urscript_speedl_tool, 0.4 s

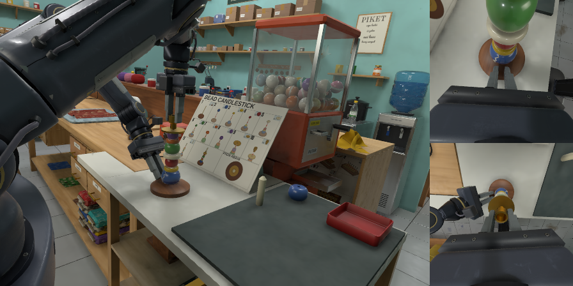R -106 134 743, 0 100 0, 77 0 -63, 27. L -143 321 771, 52 76 -39, -60 0 -80, 13. Base. Camera 355, 2 26 97, 100 -9 0

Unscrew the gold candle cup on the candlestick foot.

speedl(in_tool([0.001, 0.002, 0.004, -0.02, -0.01, -0.13]), a=5) # right
rq_move(217) # right
speedl(in_tool([0.000, 0.000, 0.000, 0.00, 0.00, 0.00]), a=5) # left
rq_move(226) # left
set_base([0.000, 0.000, 0.000])
